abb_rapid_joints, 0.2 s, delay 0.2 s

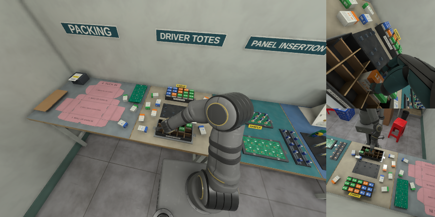R joints -2 28 35 132 82 -46 -61, 405 135 81, 1 -22 -98, 99 -10 3, 12, tips 13 21 104, 12 55 105, 6 37 55. Torso joints 540. Base. Camera 15 168 751, 62 7 -78, 12 -99 0
MoveAbsJ [-2.2,28.1,34.8,132.3,82.0,-46.2,-60.7], vmax, fine, tool0;
g_MoveTo 12.3;
Set_thumb [13.4,21.0,104.3];
Set_index [12.5,55.1,105.4];
Set_middle [5.8,36.7,54.8];
Set_torso [539.5];
Set_base [0.0,0.0,0.0];

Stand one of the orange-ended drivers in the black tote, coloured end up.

MoveAbsJ [-3.3,31.9,33.3,131.6,77.9,-47.4,-57.1], vmax, fine, tool0;
g_MoveTo 14.4;
Set_thumb [13.6,19.0,104.5];
Set_index [12.5,56.3,105.5];
Set_middle [5.8,36.7,55.7];
